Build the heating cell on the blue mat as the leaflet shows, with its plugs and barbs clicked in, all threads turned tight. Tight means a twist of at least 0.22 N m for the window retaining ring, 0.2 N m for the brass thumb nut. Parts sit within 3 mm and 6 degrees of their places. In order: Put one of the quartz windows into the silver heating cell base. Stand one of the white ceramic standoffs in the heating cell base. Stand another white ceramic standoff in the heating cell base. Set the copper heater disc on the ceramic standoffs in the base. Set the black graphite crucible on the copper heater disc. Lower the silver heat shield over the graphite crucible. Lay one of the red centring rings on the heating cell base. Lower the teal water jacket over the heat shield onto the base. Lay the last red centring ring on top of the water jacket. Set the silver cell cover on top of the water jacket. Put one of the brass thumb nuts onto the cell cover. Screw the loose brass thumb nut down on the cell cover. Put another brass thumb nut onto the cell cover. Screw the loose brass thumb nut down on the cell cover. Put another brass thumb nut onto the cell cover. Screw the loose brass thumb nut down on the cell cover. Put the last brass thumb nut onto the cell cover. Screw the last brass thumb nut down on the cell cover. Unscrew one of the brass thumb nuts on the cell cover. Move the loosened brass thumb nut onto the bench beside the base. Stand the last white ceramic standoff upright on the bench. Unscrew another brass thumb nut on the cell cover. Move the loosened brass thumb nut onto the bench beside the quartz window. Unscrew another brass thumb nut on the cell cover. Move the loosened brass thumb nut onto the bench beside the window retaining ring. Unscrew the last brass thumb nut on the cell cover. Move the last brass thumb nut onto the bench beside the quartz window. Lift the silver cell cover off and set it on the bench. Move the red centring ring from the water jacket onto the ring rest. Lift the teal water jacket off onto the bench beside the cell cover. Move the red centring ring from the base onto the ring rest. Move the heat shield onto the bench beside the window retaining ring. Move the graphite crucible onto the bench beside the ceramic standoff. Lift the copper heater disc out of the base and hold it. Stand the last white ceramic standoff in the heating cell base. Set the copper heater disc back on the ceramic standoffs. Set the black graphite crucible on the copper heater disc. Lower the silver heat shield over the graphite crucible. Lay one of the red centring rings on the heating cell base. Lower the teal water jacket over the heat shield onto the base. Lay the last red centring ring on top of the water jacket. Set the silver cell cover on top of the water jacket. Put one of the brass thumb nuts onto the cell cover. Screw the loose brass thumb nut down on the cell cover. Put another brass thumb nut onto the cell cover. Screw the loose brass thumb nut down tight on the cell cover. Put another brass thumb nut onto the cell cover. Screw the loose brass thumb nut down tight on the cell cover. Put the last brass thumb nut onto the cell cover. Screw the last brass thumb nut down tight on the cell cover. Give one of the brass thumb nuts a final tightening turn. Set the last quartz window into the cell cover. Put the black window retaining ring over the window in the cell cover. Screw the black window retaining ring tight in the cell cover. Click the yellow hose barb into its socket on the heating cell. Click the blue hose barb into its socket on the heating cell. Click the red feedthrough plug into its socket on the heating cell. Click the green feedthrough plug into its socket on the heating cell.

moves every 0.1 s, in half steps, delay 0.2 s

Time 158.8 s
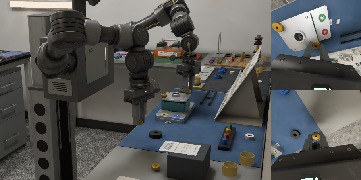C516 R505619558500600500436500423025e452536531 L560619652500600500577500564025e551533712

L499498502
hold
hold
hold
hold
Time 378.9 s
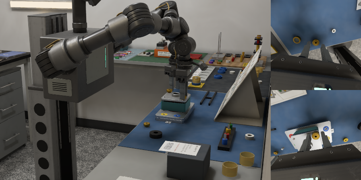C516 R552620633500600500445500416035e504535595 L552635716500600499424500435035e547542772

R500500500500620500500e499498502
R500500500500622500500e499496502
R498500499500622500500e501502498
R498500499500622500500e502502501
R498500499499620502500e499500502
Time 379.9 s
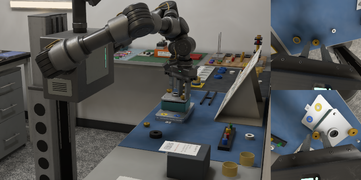C516 R552620633500600500464500593032e504536595 L552635716500600499424500435035e547542772

R501500498500508500500
hold
R500498500500500500496
hold
hold
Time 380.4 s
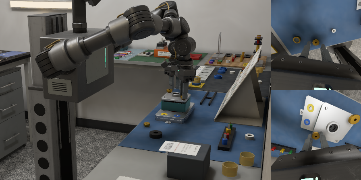C516 R552620633500600500479500598025e505537594 L552635716500600499424500435035e547542772

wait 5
R501496498500450500500e492480508
R501496498500400500500
R501496498501380498500
R500496500501378498500e485470515
R500496500500378500500
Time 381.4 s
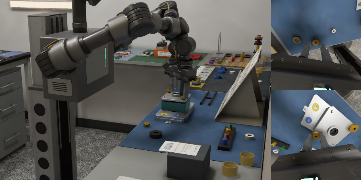C516 R552620633500600500438500579025e503533596 L552635716500600499424500435035e547542772

R500496500500378500500
R501496498500378500500
R501496498500376500500e485470522
R501496498501378498500e489480515
R501496498501378498500e497492503
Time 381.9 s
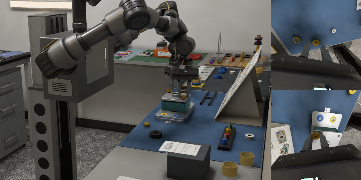C516 R552620633499600500402499480025e500526601 L552635716500600500424500435035e547542772

R501496498501378498500e498498499
R501496498501378498500e498498499
R501496498501380498500e497496501
R501496498501380498500e500498500
R501496498501378498500e501500498
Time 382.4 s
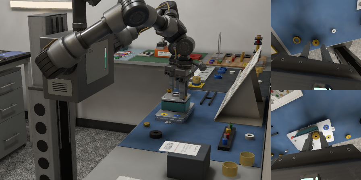C516 R552620633499600500474500403025e499525602 L552635716500600499424500435035e547542772

R500496500501378498500e498498499
R500496500501378498500e498498499
R500496500500378500500e500498500
R501496498500378500500e500500500
R501496498500378500500e499500497
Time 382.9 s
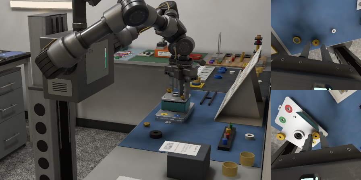C516 R552619633500600500575500434025e499525602 L552635716500600500424500435035e547542772

R501496498500378500500e497498501
R501496498500378500500e497494501
R500496500500378500500
R500496500500386500500
R501496498500424500500
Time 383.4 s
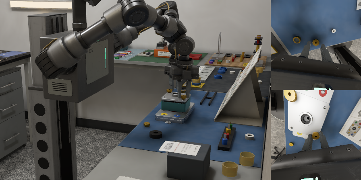C516 R552619633500600500593500537025e499524602 L552634716500600499424500435035e547542772

R501496498500468500510
R501496498500494500500
R501496498500512500500
R498500499500554500500
R497502501500596500500
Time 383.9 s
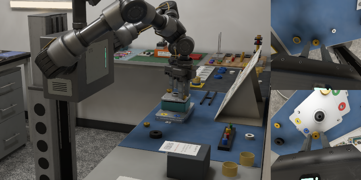C516 R552619632500600500567500574035e498523604 L552635716500600500424500435035e547542772

R500502500500616500500
R500500500500622500500
R500500500500620500500
R498500499500620500500
R498500499500622500500
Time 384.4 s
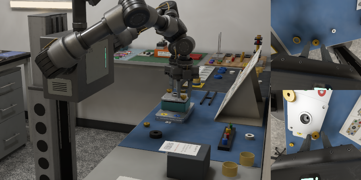C516 R552619633500600500600500493035e501528599 L552635716500600500424500435035e547542772

R500500500500622500500
R500500500499622502500
R500500500499620502500e508516497
R500500500498620499500e503506499
R500500500498622499500e499500502
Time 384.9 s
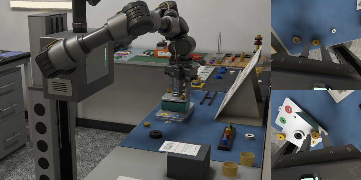C516 R552619632500600500538500408035e504535595 L552635716500600500424500435035e547542772

R497500501500622500500e498496504
R499500502500622500500e500500500
R500500500500620500500e500500500
R500500500500620500500e500500500
R498498499500622500500e500500500
